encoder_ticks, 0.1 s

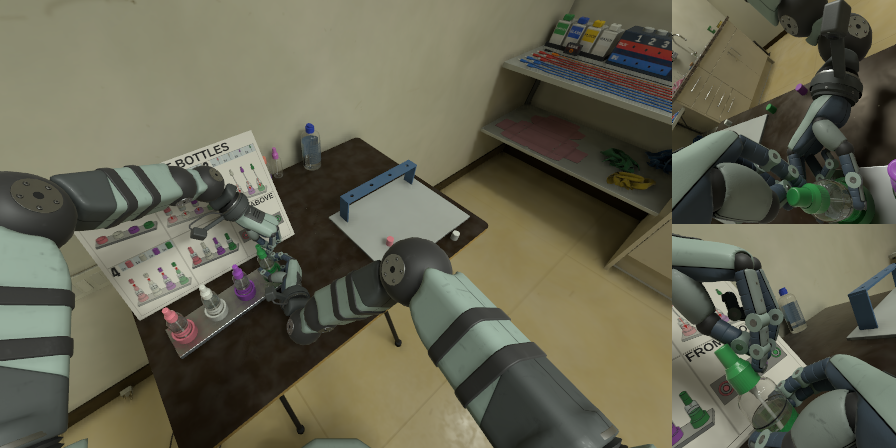R joints 88 -19 32 78 3 68 50, 546 167 53, 47 84 -26, 88 -48 2, 25, tips 14 18 105, 19 56 106, 4 57 105, -8 37 47. L joints 113 24 27 72 -3 -53 -101, 554 160 105, -1 0 -100, 10 100 0, 0, tips 12 -47 99, 20 -41 104, 3 -38 102, -8 -36 47. Torso joints 665. Base. Head 0 48. Camera 134 2 660, 67 0 -75, 0 -100 0
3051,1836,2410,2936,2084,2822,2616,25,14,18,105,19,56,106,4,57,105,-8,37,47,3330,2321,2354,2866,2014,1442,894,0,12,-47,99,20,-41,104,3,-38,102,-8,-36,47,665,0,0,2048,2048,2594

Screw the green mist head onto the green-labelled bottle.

3052,1838,2413,2938,2084,2820,2618,10,22,44,97,18,48,104,4,47,102,-8,37,47,3331,2322,2353,2869,2014,1444,893,0,15,-54,95,17,-33,100,4,-34,99,-8,-36,47,665,0,0,2048,2048,2594
